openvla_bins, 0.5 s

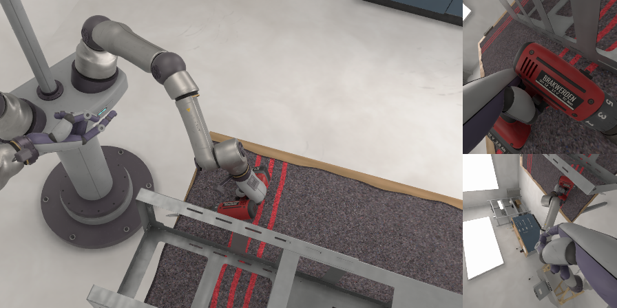R -329 -119 1032, 36 -92 15, 62 36 70, 0, tips 36 86 104, 29 124 133, 6 28 83, -11 24 77. L 41 155 1489, -23 39 89, -87 -50 -1, 0, tips 16 -48 134, 23 -55 138, 5 -49 135, -12 -52 131. Camera 1399, 6 -51 -86

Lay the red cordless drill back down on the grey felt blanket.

128 128 128 128 128 128 0 128 128 128 128 128 128 128 128 128 128 128 128 137 141 140 125 128 129 0 125 149 139 129 111 136 128 123 131 128 127 128
